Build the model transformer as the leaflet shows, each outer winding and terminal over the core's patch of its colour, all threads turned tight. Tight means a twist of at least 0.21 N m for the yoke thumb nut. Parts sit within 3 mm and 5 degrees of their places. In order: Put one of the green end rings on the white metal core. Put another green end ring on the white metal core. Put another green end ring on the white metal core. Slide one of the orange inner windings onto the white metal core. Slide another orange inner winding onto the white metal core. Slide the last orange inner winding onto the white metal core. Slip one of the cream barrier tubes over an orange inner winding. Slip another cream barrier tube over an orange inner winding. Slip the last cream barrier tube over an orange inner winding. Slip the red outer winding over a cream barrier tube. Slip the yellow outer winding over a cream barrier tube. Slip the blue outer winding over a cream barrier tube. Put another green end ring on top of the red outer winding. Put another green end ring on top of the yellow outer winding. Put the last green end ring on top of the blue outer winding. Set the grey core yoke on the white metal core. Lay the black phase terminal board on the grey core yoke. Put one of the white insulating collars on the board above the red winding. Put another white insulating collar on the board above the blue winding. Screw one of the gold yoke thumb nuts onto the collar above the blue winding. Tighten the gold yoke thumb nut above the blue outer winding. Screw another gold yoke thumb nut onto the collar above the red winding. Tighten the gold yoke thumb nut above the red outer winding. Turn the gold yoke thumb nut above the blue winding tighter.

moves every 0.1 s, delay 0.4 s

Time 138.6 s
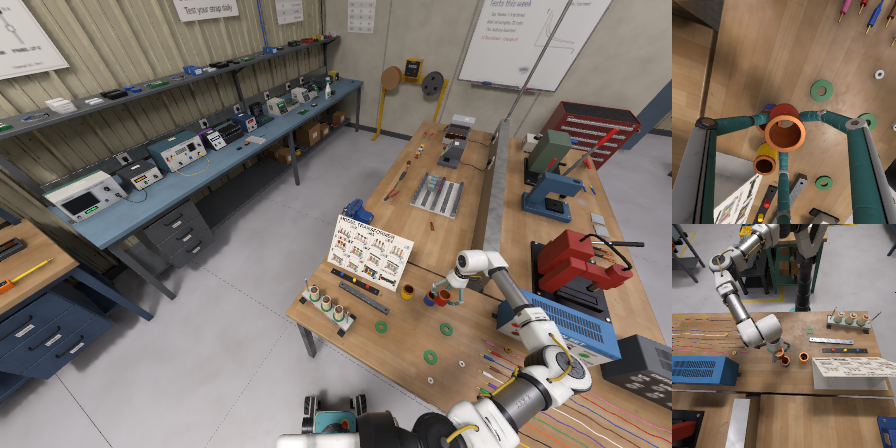C547 R620747367500600500437500423052t500469698i529516699m470516699e634666278

R426491504e483502530
R426491504
R426491504
R426491504
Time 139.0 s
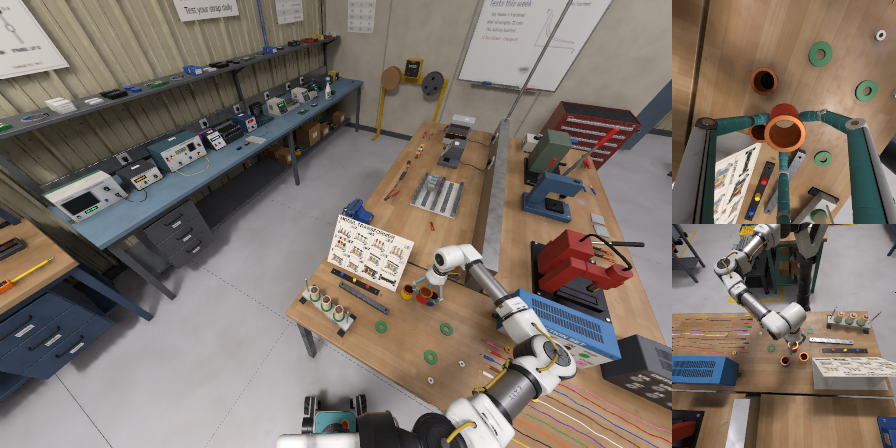C547 R598744368500600500437500423052t500469698i529516699m470516699e631668284

R426491504t500511498i481492495m521490494
R426491504
R426490504
R426490504
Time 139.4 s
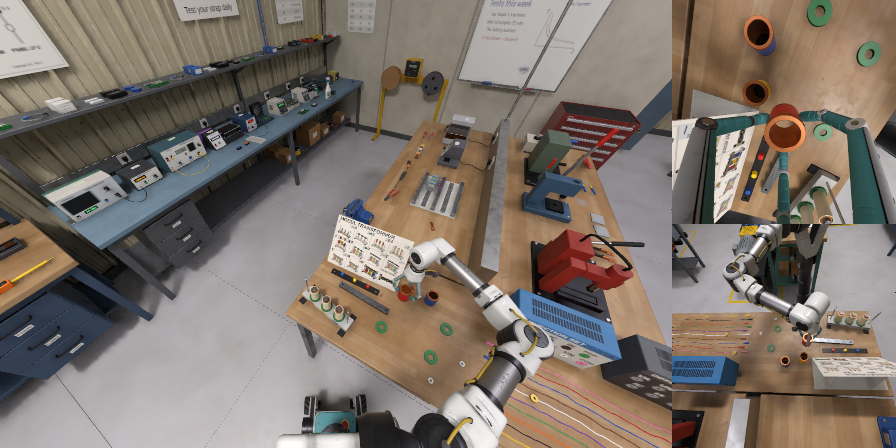C547 R575742370500600500437500423052t500469698i529516699m470516699e625668294

R426490504
R427491504e457499536
R427491504
R427491505
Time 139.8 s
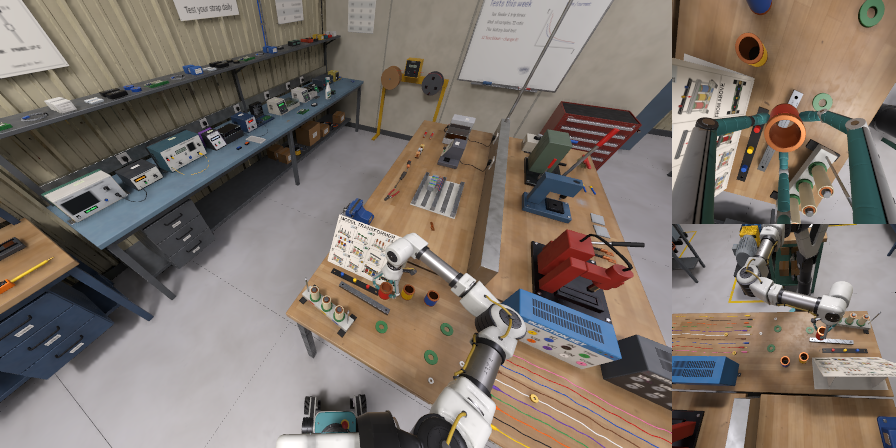C547 R553740372500600500437500423052t500469698i529516699m470517699e616670306

R426491504
R426491504
R426491504
R427491504
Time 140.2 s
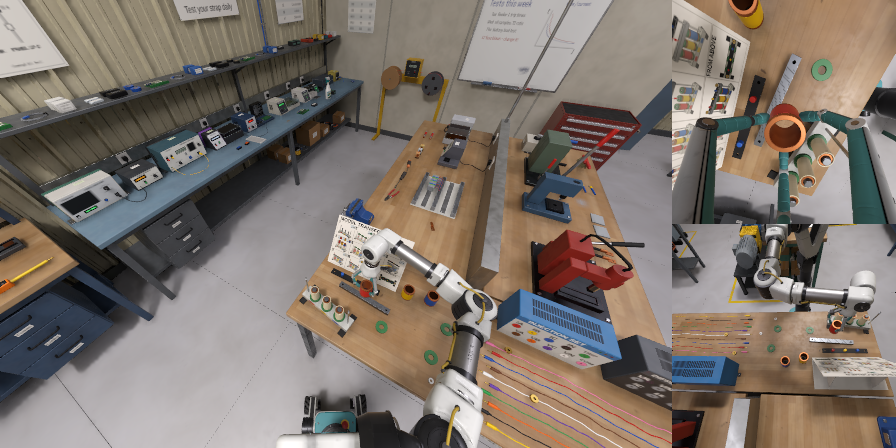C547 R531738374500600500437500423052t500469698i529516699m470517699e602670318

R427491504
R427491504
R428492504
R434494503
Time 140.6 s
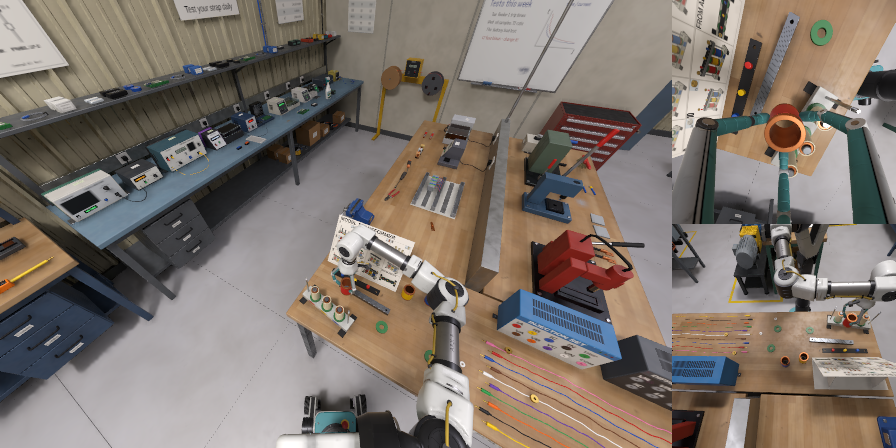C547 R505736376500600500437500423052t500470698i529516699m470517699e581670330

R444497502
R460499501
R474500500
R486500499
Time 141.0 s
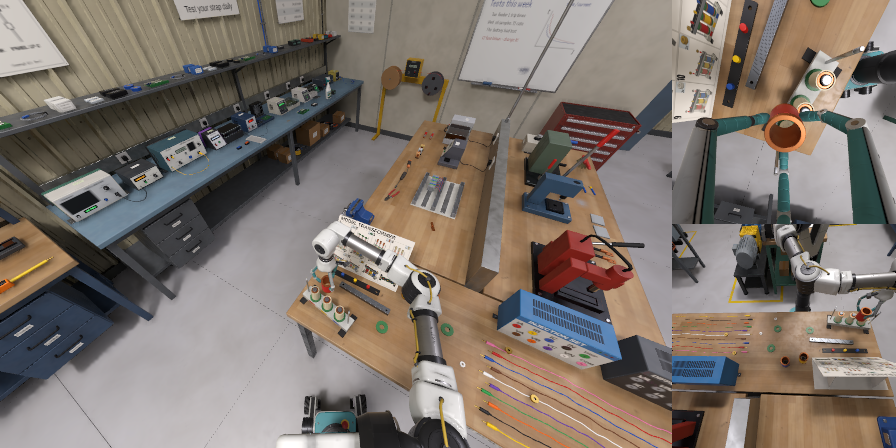C547 R486734377500600500437500423052t500469698i529516699m470517699e566668335

hold
hold
hold
hold
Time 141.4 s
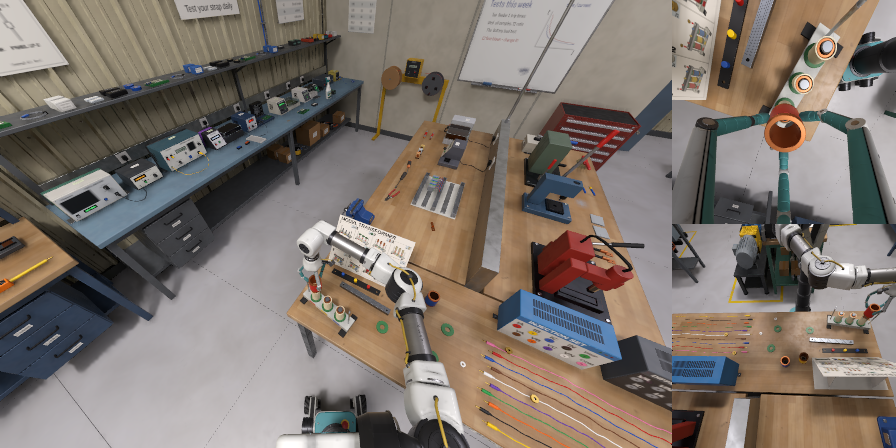C547 R474734378500600500437500423052t500470698i529516699m470517699e553668336

hold
hold
R500498499
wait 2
R500500498
R500503498
R500508498
R499512498
R499516498
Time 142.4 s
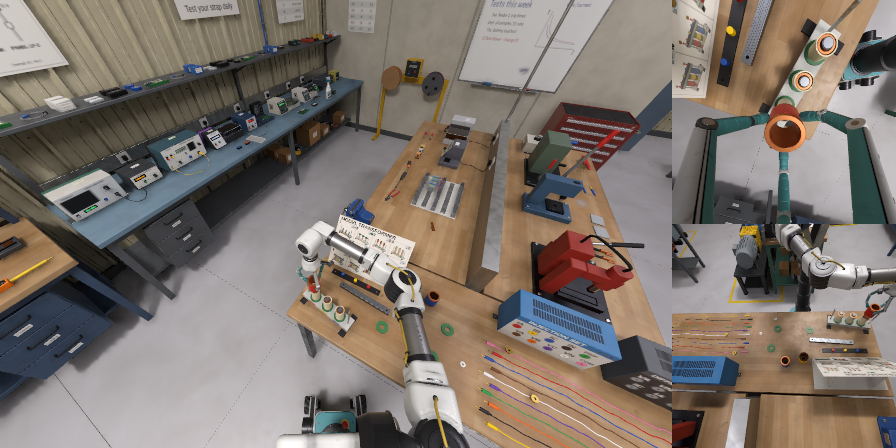C547 R473735378500600500437500423052t500470698i529516699m470517699e552668336

R499518498
R499522499
R499525499
R499531499
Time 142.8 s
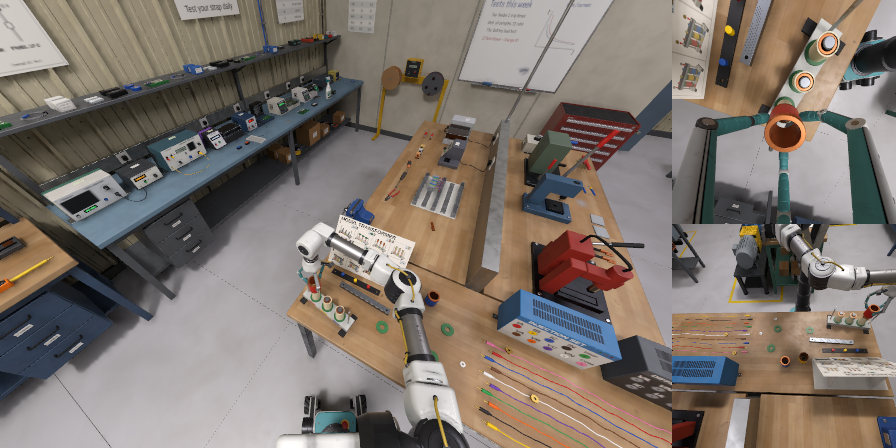C547 R474737378500600500437500423052t500470698i529516699m470517699e553669336

R499535499
R499534498
R499530498
R499521498
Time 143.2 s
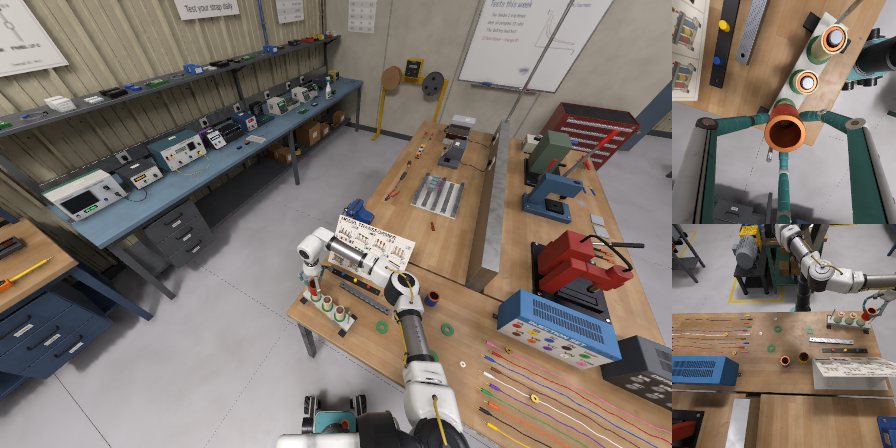C547 R474744378500600500437500423052t500469698i529516699m470517699e552673336

R499513499
R499506499
hold
hold
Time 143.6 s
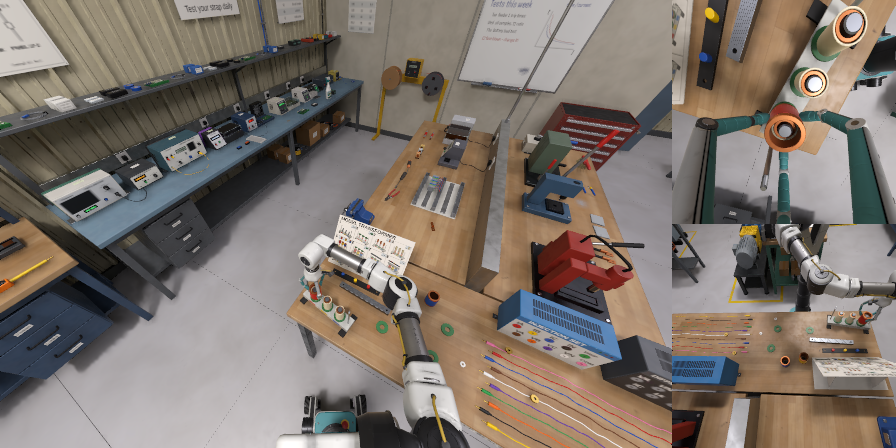C547 R474756378500600500437500423052t500470698i529516699m470517699e552678335

hold
R499500498t500505499i490496498m511495498
Rt500501500i500500501m500500501
Rt500499500i501501500m499500500
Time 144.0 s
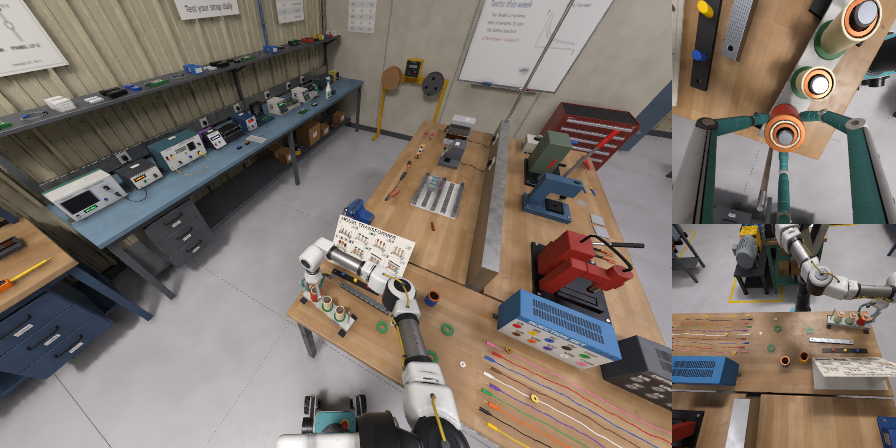C547 R474759378500600500437500423052t500469698i529516699m470517699e551680334

Rt500498500i501501500m499501500
Rt500498500i501501499m499501499
Rt500498500i502501500m498501500
Rt500497500i503501500m497501500
Rt500496500i502502500m499501500
Rt500496501i502502500m499501500
Rt500497501
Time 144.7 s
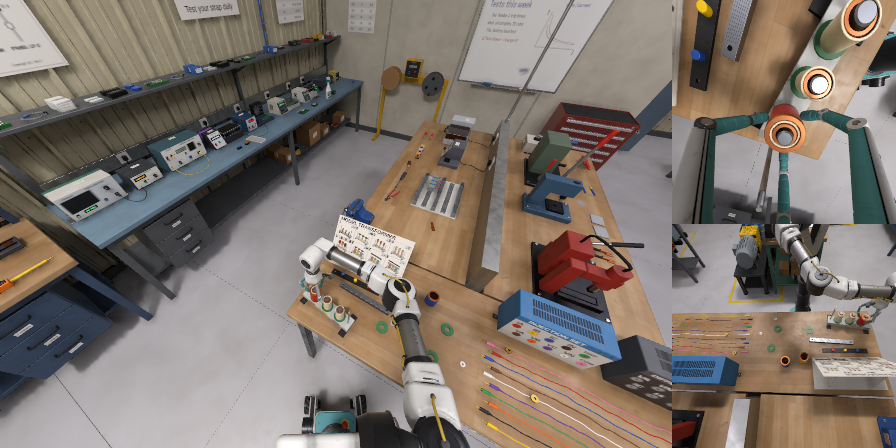C547 R474760378500600500437500423057t500467698i531517699m468518699e551680335

R499495499t500495501i503502501m497502501
R499490499m497502500
R500479499
R503466499
R511457500
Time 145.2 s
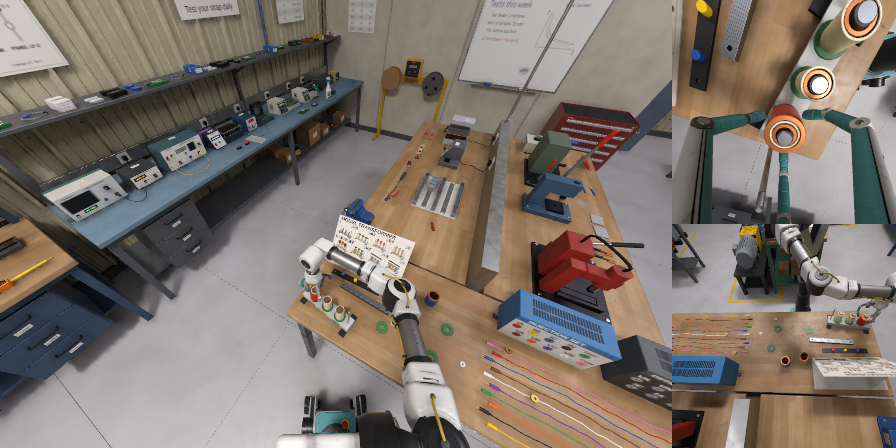C547 R474760378500600500437500423065t500461699i534519699m466519699e551680335

R523455500
R536463501
R550476502
R561489502
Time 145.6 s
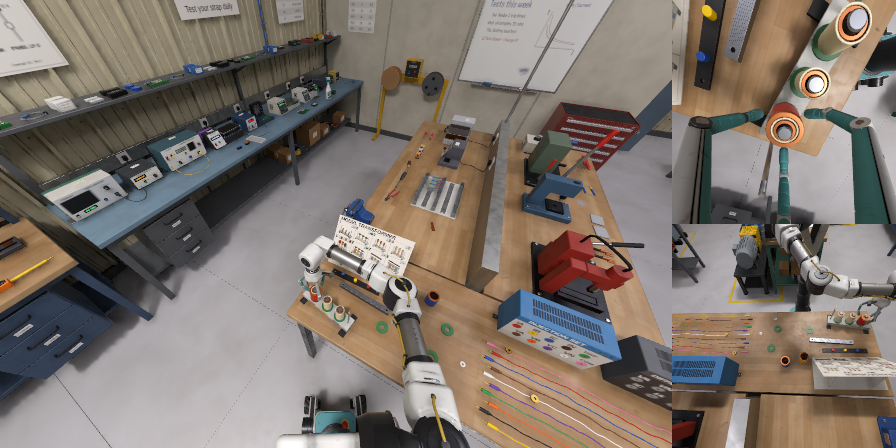C547 R474755378500600500437500423071t500458699i536521700m463521699e552678335

R568499502
R572505502
R573507502
R573508503
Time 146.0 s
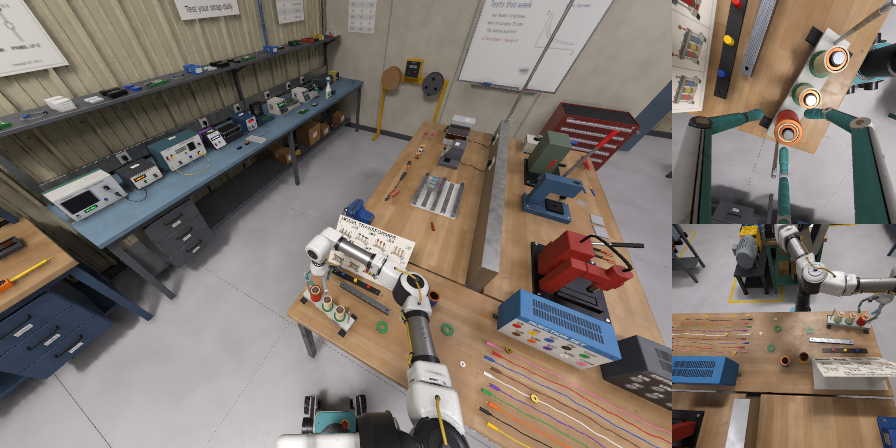C547 R484743379500600501437500423071t500458699i536521700m463521699e562672335

R573508503
R573509502
R573509502
R573509502
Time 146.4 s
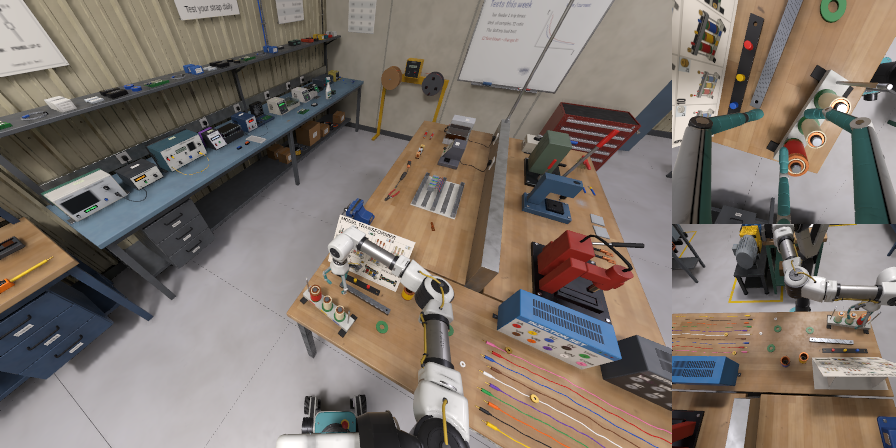C547 R505744380500600500437500423071t500458699i536521700m463521699e580673331

R574508503
R574508503
R574508502
R573508502
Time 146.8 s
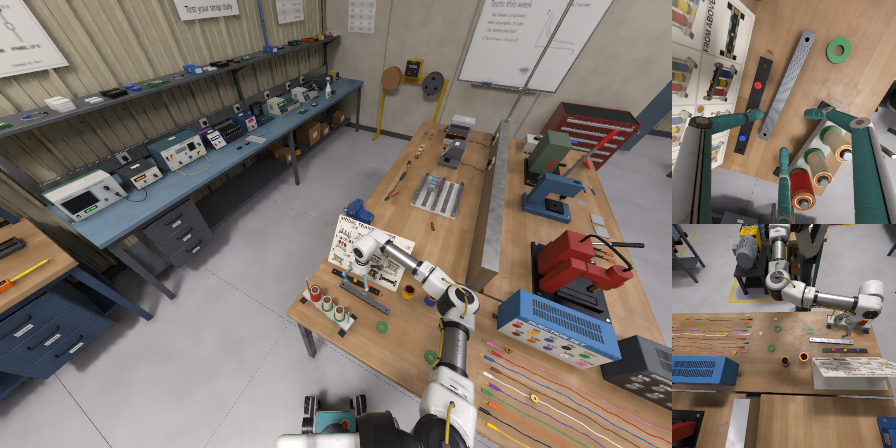C547 R528747381500600500437500423071t500458699i536521700m463521699e596673323

R573508503
R573508503
R573509502
R567510502
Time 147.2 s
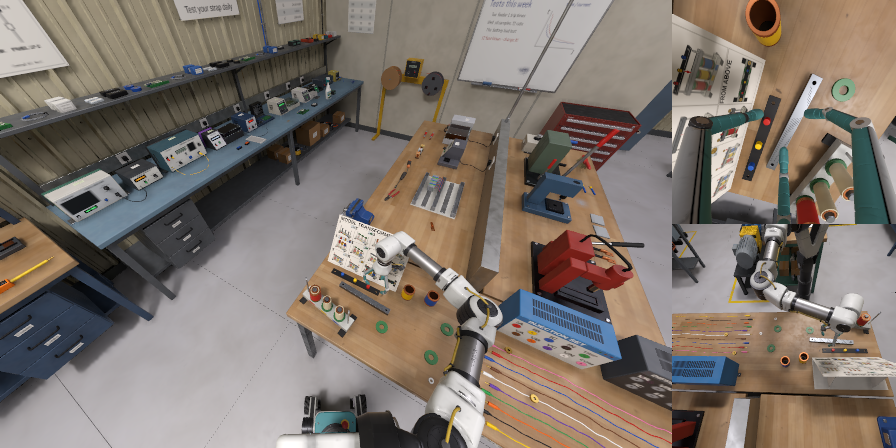C547 R554750383500600500437500423071t500458699i536521700m463521699e611674311

R559511502
R545511501
R530511500
R516508499
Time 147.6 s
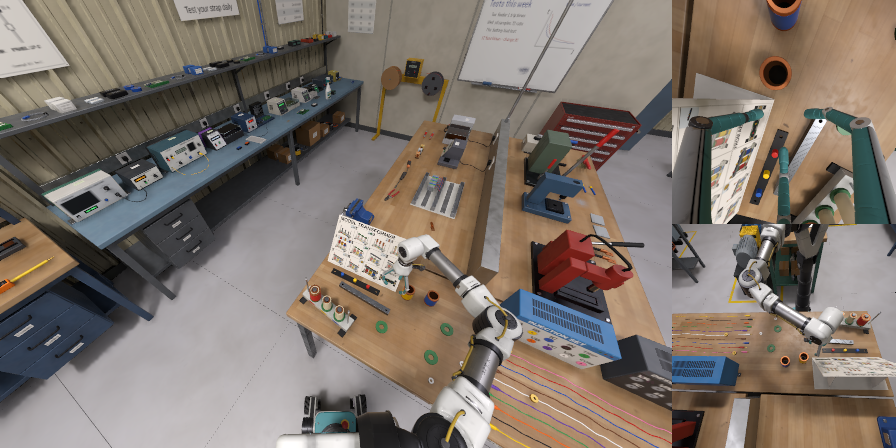C547 R574753384499600500437500423071t500458699i536521700m463521699e617673305

hold
hold
R500499499
hold
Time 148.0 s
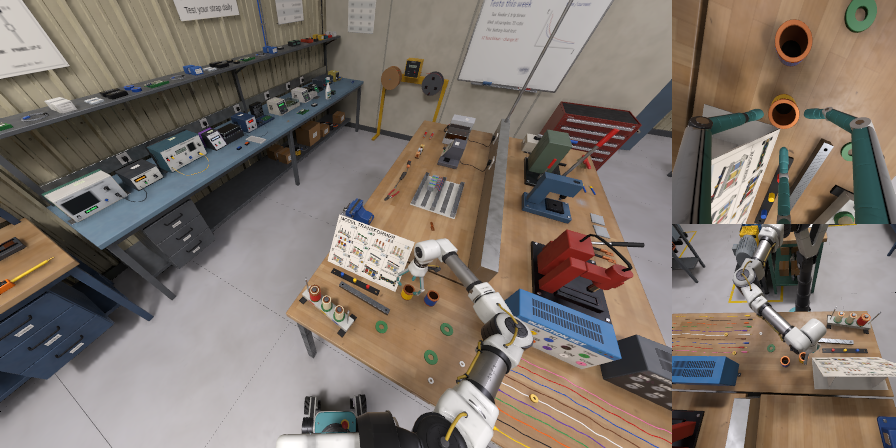C547 R590757385499600500437499423071t500458699i536521700m463521699e620674301

hold
R499502499
R499507499
R498515499
R498522500
R498526499
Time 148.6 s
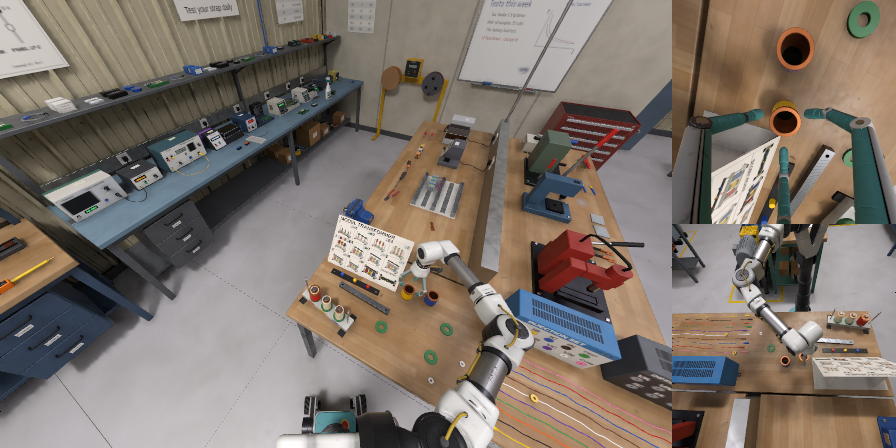C547 R592758385500600500437500423071t500458699i536521700m463521699e620674300

R499526499
R499520499
R500513499
R499506499
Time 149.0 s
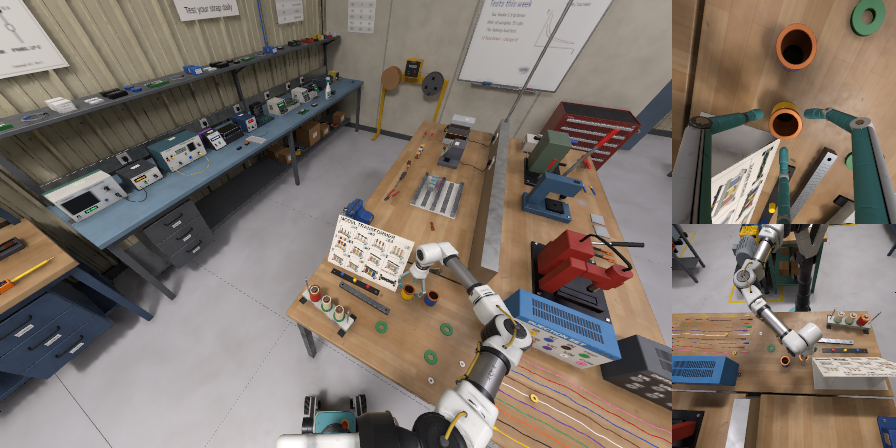C547 R592762385500600500437500423071t500458699i536521700m463521699e620676301

hold
hold
Rt500503500i497499500m502499500
Rt500508500i492496500m507496500
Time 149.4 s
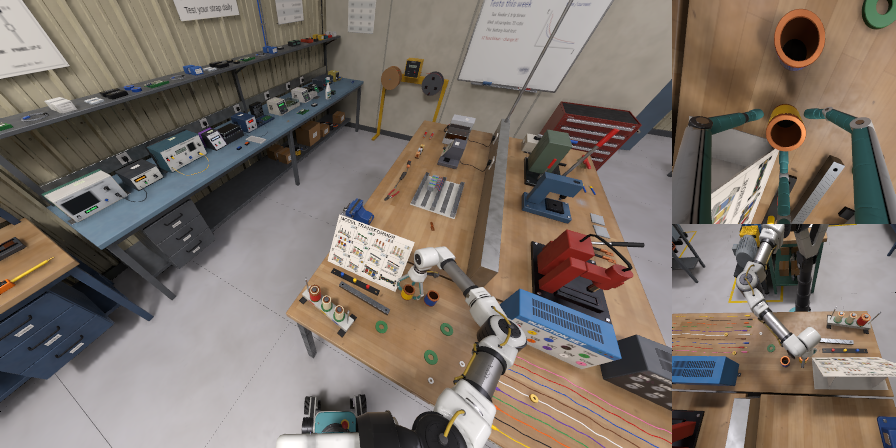C547 R592770385500600500437500423071t500458699i536521700m463521699e619679301

Rt500512500i490494500m510494500
Rt500505500i495497499m509495500
Rt500505500i500500499m499501500
Rt500503499i493496498m505498499
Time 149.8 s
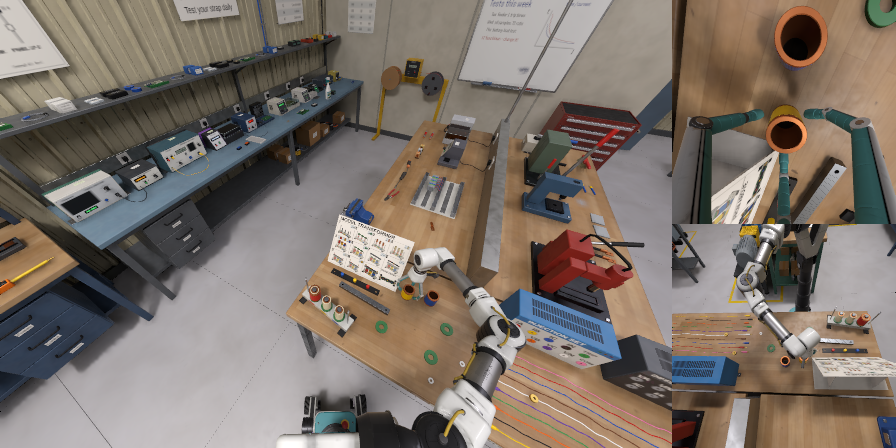C547 R592770385500600500437500423068t500460699i535520700m464520699e619679301

Rt500509498i485492497m513493497
Rt500514496i478487494m521488494
Rt500514496i477487494m522488494
Ri478488494
hold
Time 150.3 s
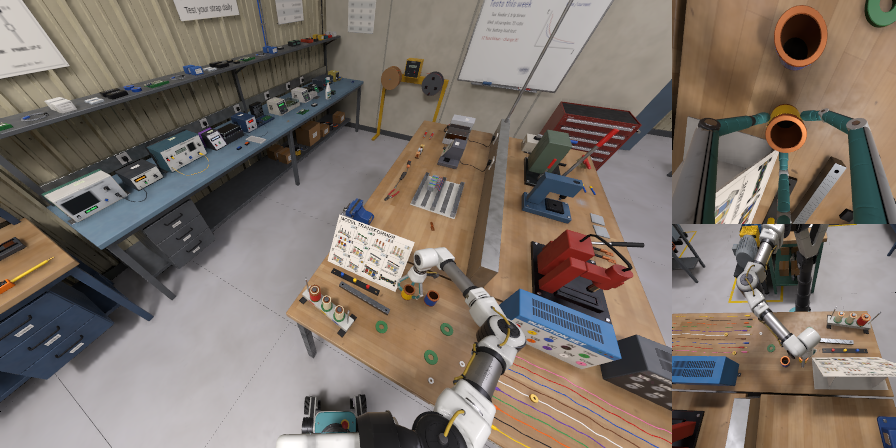C547 R592770385500600500437500423055t500470699i530517699m468518700e619679301

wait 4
R498497498
Re500497501
hold
hold
hold
R499498499
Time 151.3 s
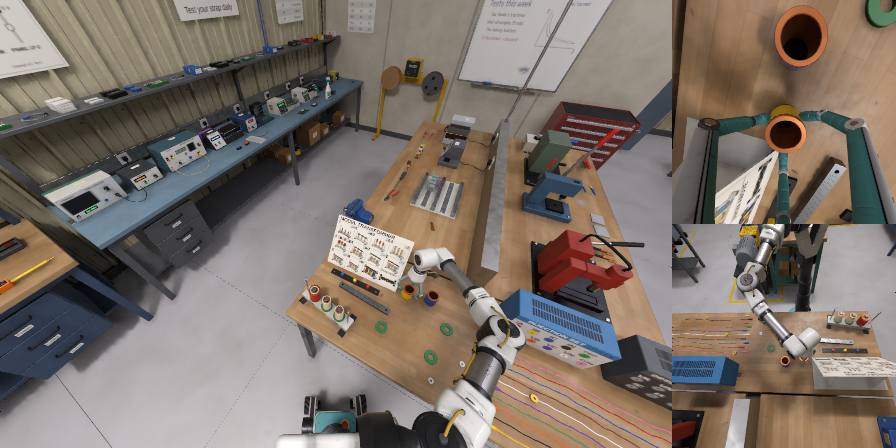C547 R592770385500600500437500423051t500471698i529516699m469516699e619679301

hold
R499496499
R497492498
R492484497i477489494m522490495
R485476496
R474467494
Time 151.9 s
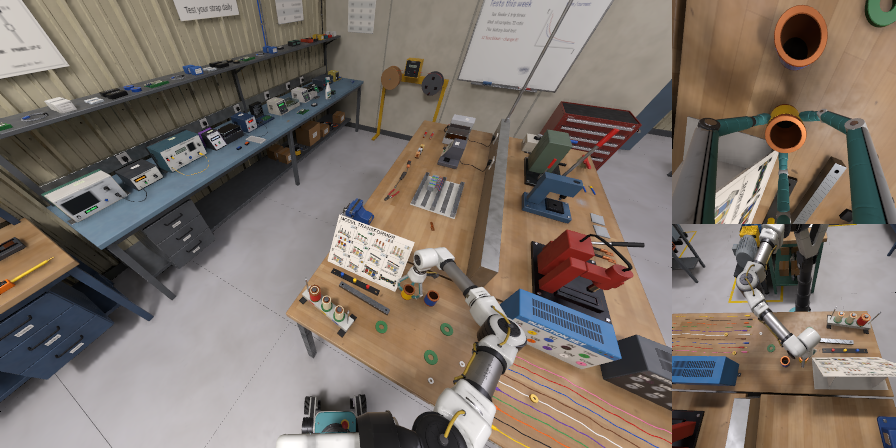C547 R592770385500600500437500423051t500471698i529516699m469516699e619678301

R463459493
R452457491
R444458489
R438463488
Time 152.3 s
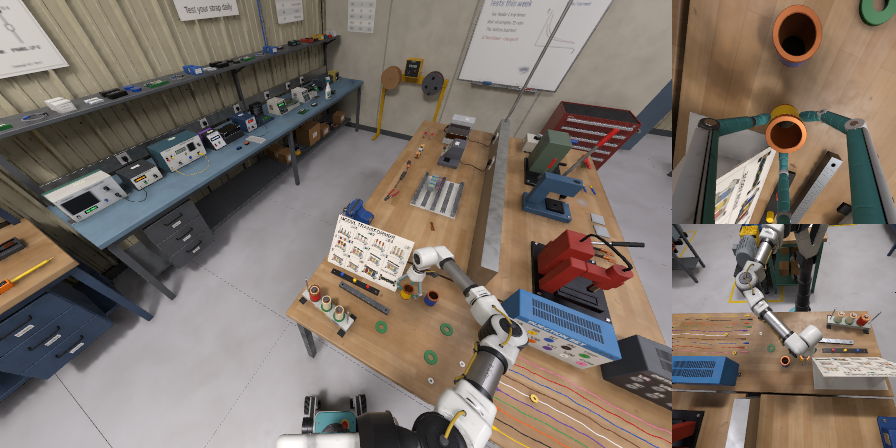C547 R588765384500600500437500423051t500472698i529516699m469517699e619676301

R435468487
R432474487
R431479486
R430481486
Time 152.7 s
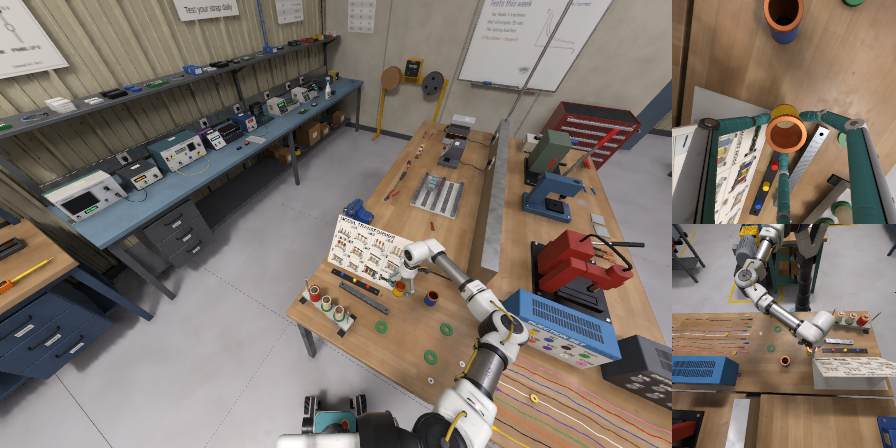C547 R575754382500600500437500423051t500472698i529516699m469517699e618674303

R429482486e471498526
R429483486e468497527
R429483486e466496527
R429483485
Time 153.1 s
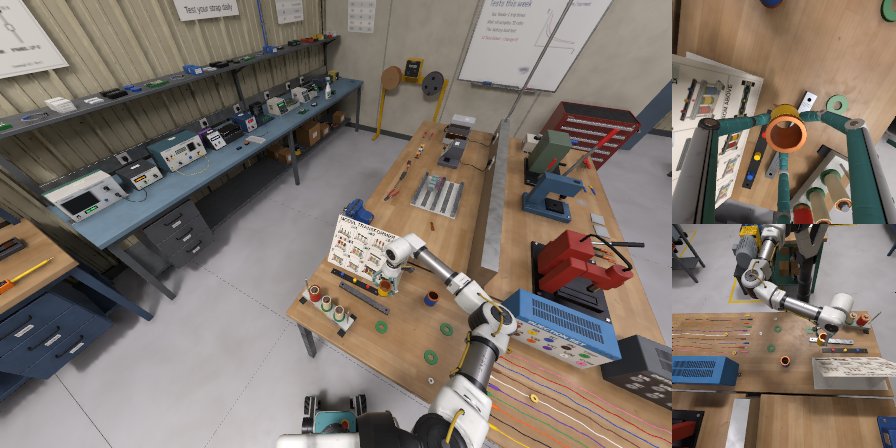C547 R555747378500600500437500423051t500472698i529516699m469517699e613672309

R429482486
R429483486t500512498i477488493m523489494
R429483486
R430483486
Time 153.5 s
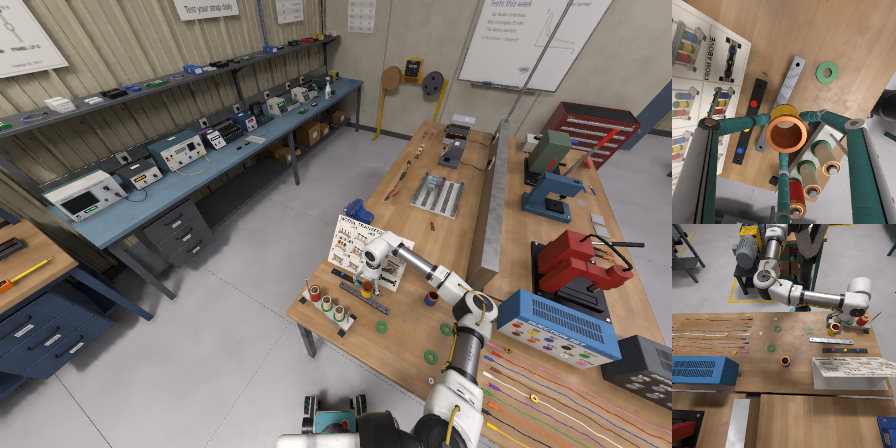C547 R533742374500600500437500423051t500472698i529516699m469517699e603671317

R431484486
R438487487
R447490489
R461495492
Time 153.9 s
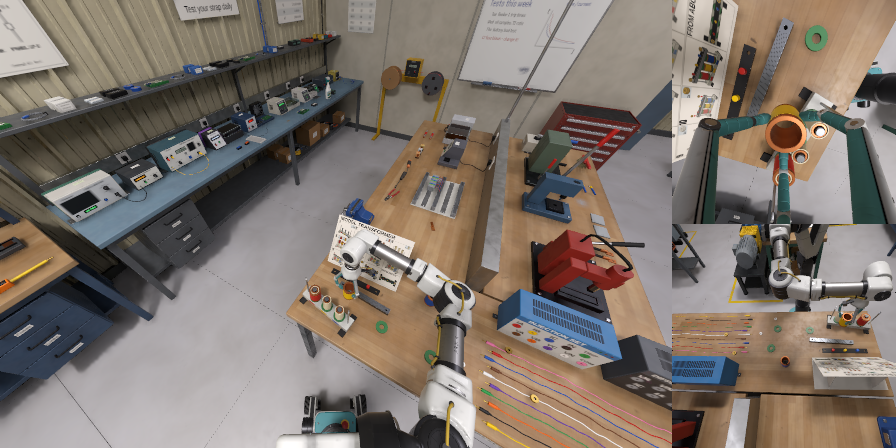C547 R509737370500600500437500423051t500471699i529516699m470517699e586670328

R475498494
R486499496
hold
hold
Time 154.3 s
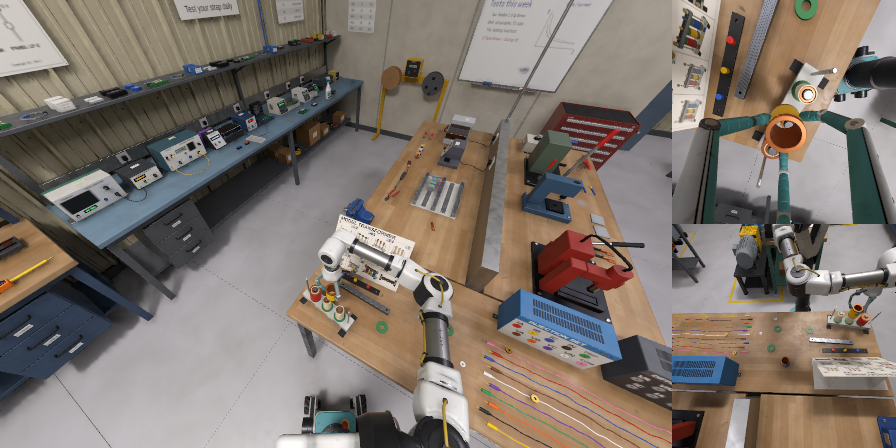C547 R493734367500600500437500423051t500471699i529516699m470517699e576669332

hold
hold
Ri476489493m522489494
hold
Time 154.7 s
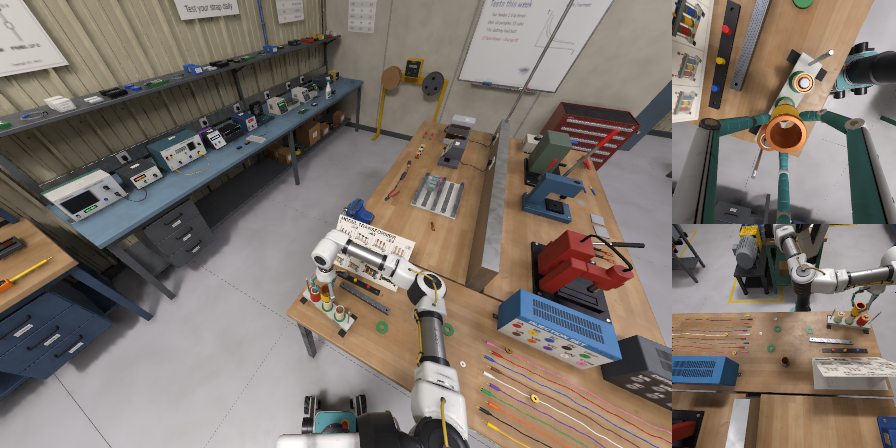C547 R489735366500600500437500423051t500471699i529516699m470517699e571669334

hold
R499498499
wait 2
R499500498
R499503498
R499508498
R500512498
R500515498
R500518498
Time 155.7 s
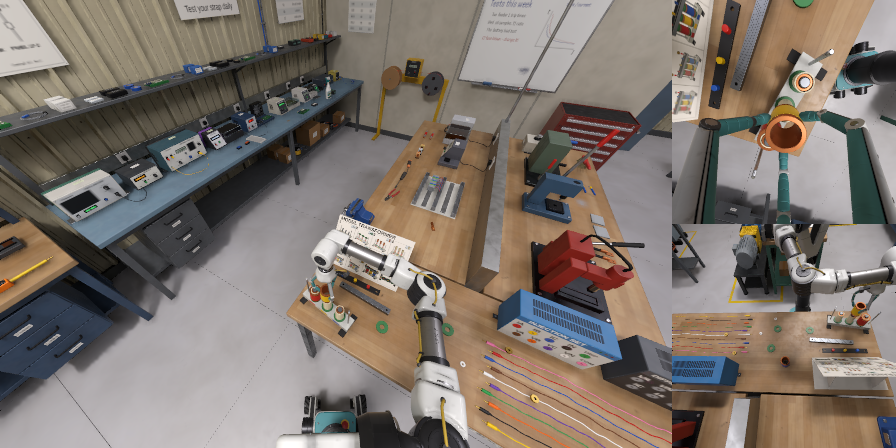C547 R489735366500600500437500423051t500471699i529516699m469517699e571670334

R499522498
R499526499
R499531499
R499535499
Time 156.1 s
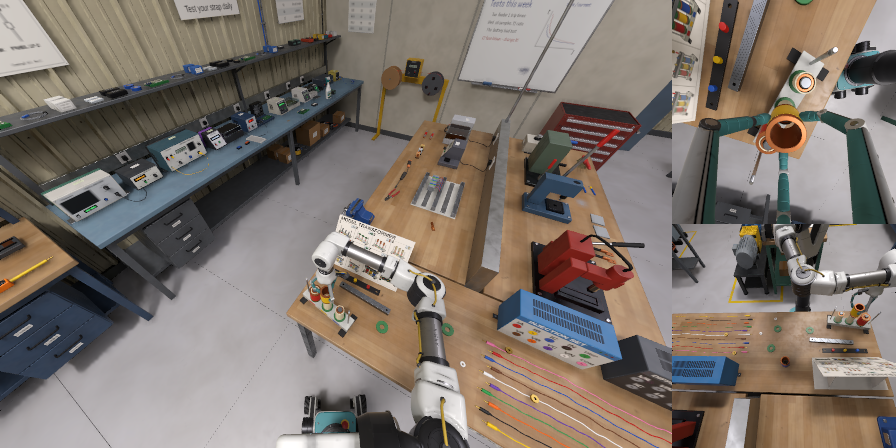C547 R489739366500600500437500423051t500471699i529516699m469517699e571672333

R498534498
R499530499
R499521498
R499513499
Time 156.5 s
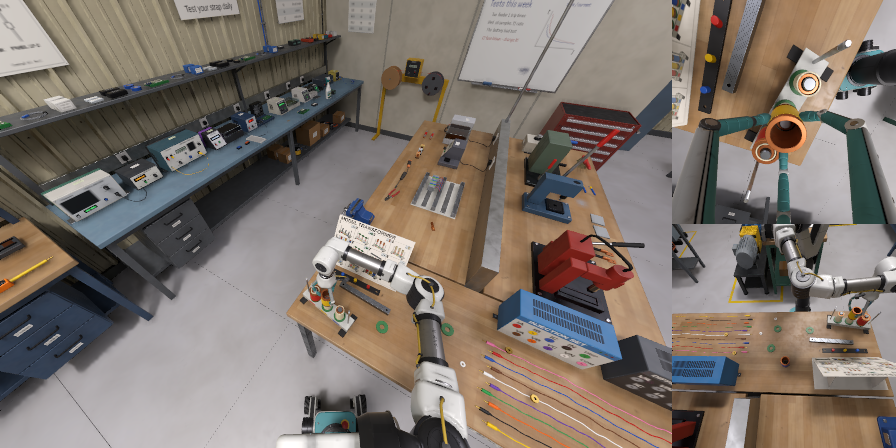C547 R489747366500600500437500423051t500471699i529516699m469517699e571676333

hold
hold
hold
R499500499t500509498i482492495m517492496
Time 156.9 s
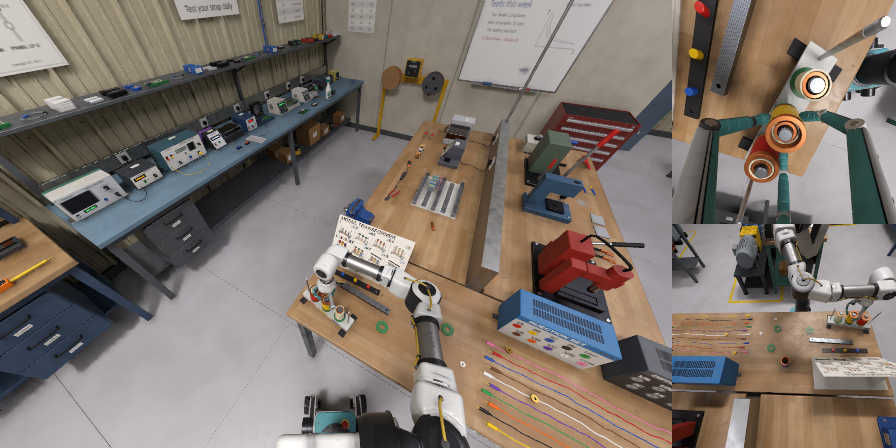C547 R489758366500600500437500423051t500471699i529516699m469517699e571681331

Rt500503499i494497499m506497499
Rt500499500i501500500m499500500
Rt500499500i501501500m499501500
Rt500498500i501501500m499501500
Rt500498500i502501500m498501500
Rt500497500i503502500m497502500
Ri502501500
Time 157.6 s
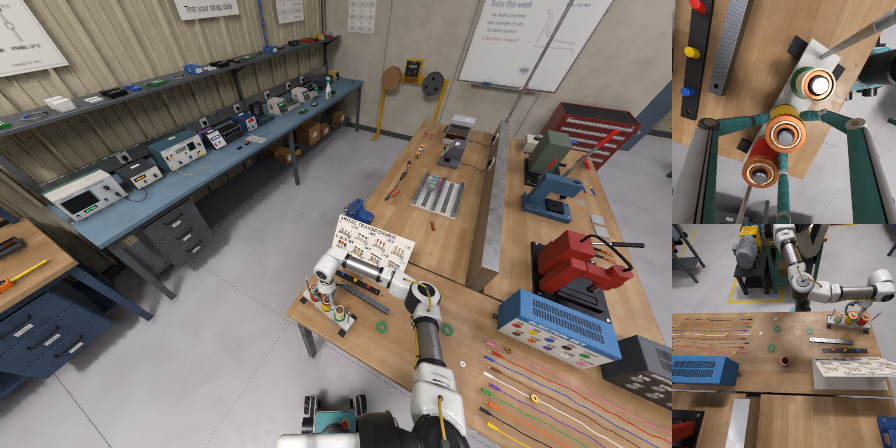C547 R489759366500600500437500423055t500469699i530517699m468517699e571682332

Rt500496500m500501500
Rm502500500
R499498499t500495500i502502500m500501500
R499493499t500494501i504503500m498502500
R499485499
R501472499m498501500
R505462499t500499500
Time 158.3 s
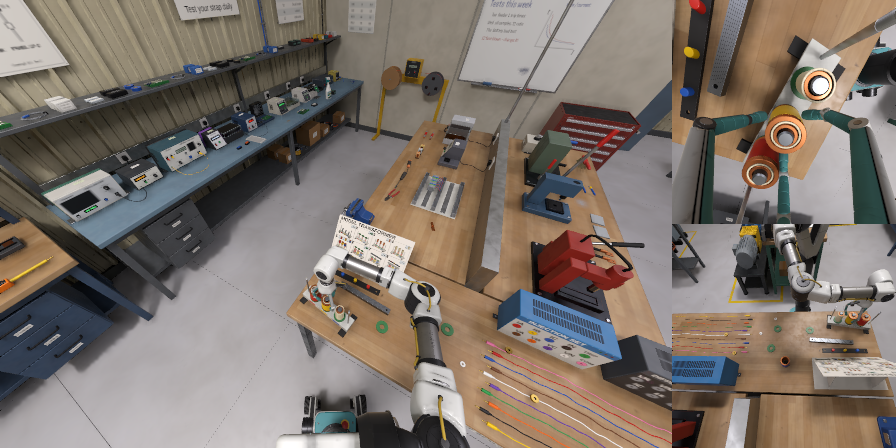C547 R489759366500600500437500423062t500464699i533518699m466519699e571682332

R516457500
R529458501
R545469502
R558481503
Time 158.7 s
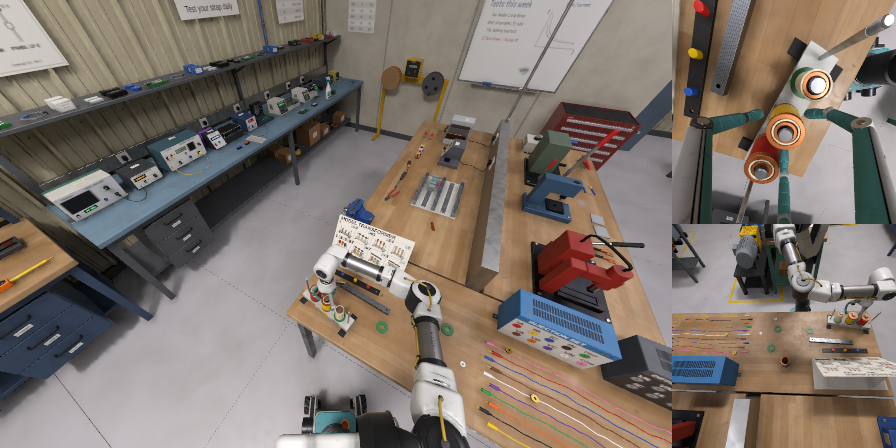C547 R489756366500600500437500423071t500458700i536521699m464521699e571680332

R567493504
R572501504
R573505504
R574507504
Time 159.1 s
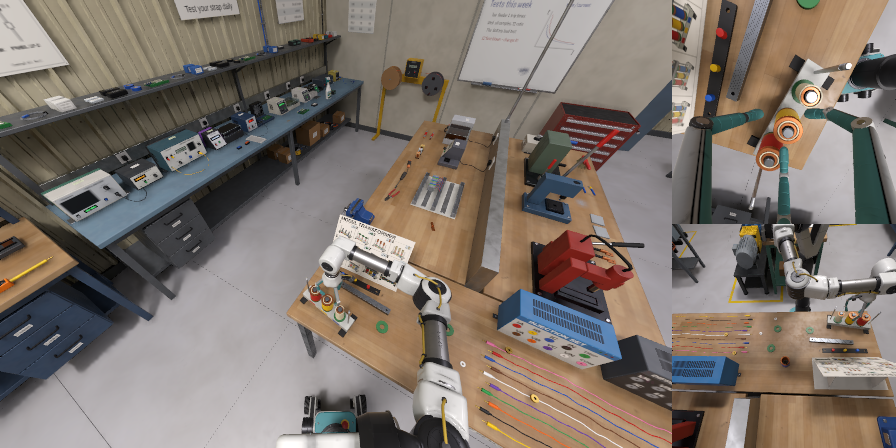C547 R499743367500600500437500423071t500458700i537521699m464521699e582673330

R573507504
R574507505e546495466
R574507505
R574508504
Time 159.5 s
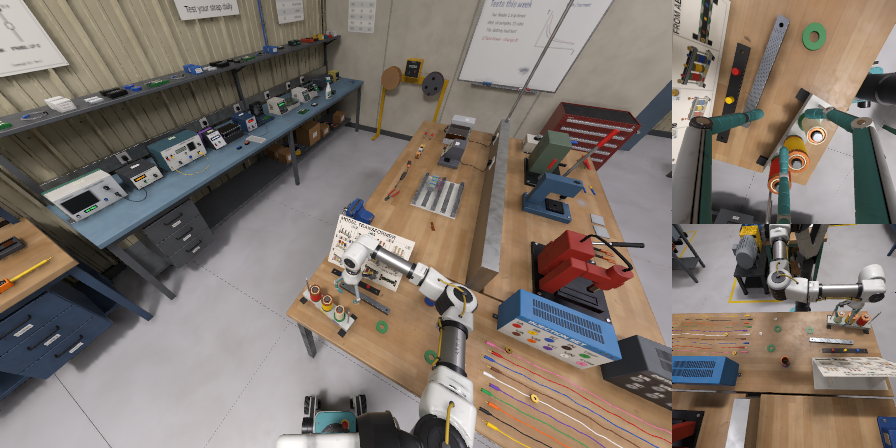C547 R518743369500600500437500423071t500458700i537521699m464521699e595673324

R574508504
R574508504
R574507505
R574507505
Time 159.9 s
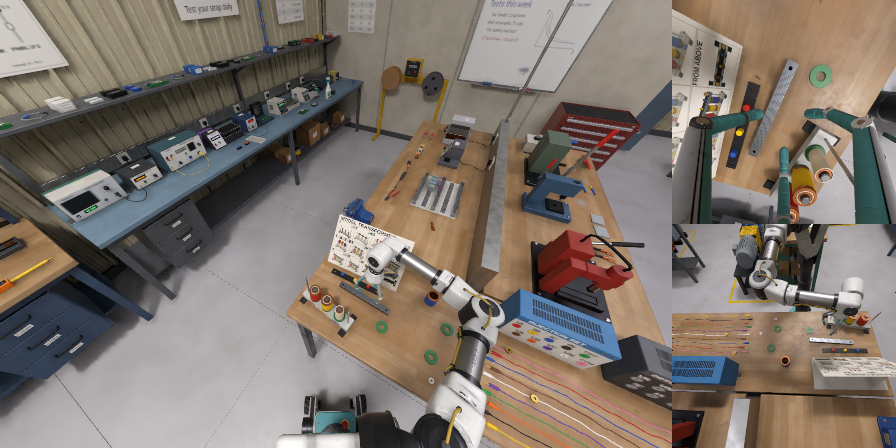C547 R544746371499600500437500423071t500458700i537521699m464521699e612672310

R574507505
R574508504
R574508504
R574507504
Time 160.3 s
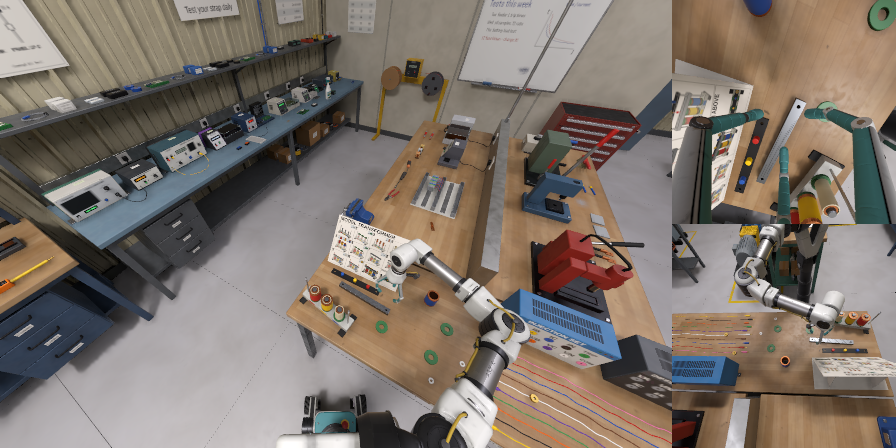C547 R564749372499600500437500423071t500458700i537521699m464521699e620672303

R573507504
R571508504
R563510504
R553511503
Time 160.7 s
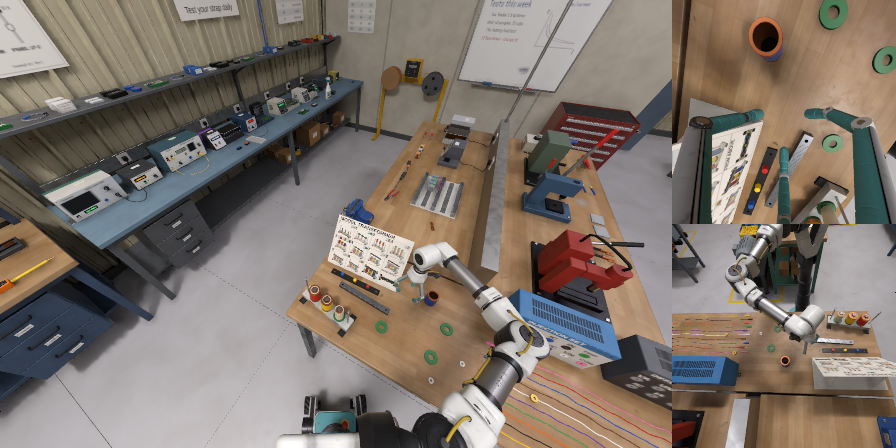C547 R590752374499600500437499423071t500458700i537521699m464521699e627671292

R537510501
R523509500
hold
R504502499
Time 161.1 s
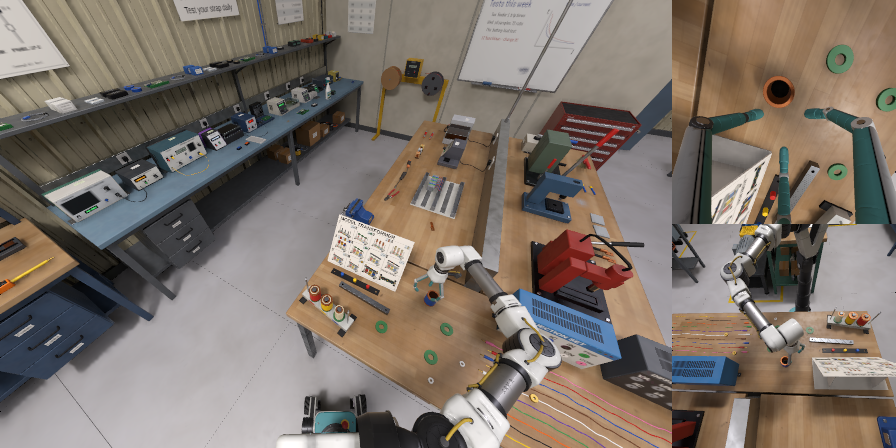C547 R610754376499600500437499423071t500458700i537521699m464521699e629671289

hold
hold
hold
R499502499
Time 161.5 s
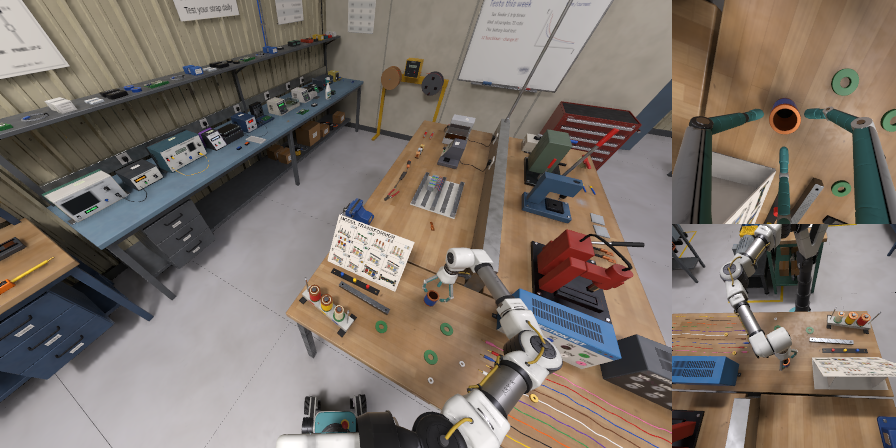C547 R620758377499600500437500423071t500458700i537521699m464521699e629672288

R499507499e498500504
R499515499
R498522499
R498526499
R498526499
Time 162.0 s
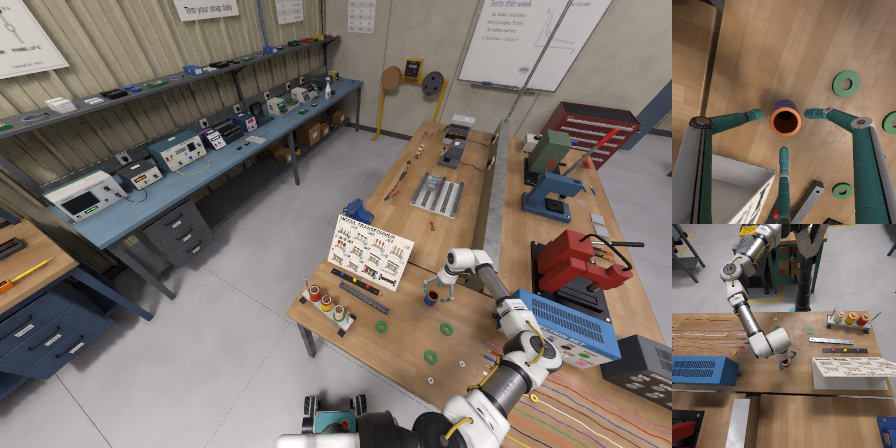C547 R620759377500600500437500423071t500458700i537521699m464521699e629672288

R499519499
R499513498
hold
hold
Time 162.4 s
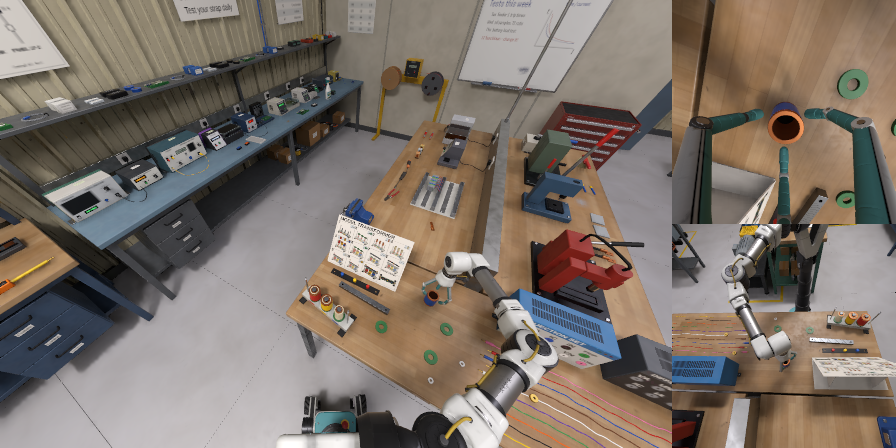C547 R620767377500600500437500423071t500458700i537521699m464521699e628674289

hold
R499499499t500503500i498499500m502499500
Rt500509500i493496500m507496500
Rt500512500i490494500m510494500
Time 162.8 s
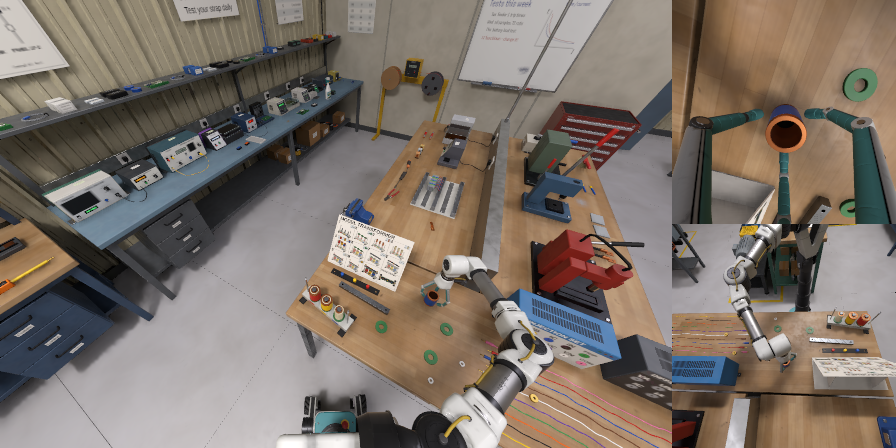C547 R620770377500600500437500423071t500458700i537521699m464521699e627675290

Rt500503500i497498500m503498500
Rt500505498i493496498m509495498
Rt500509497i485492496m516491496
Rt500514496i480489494m521488494
hold
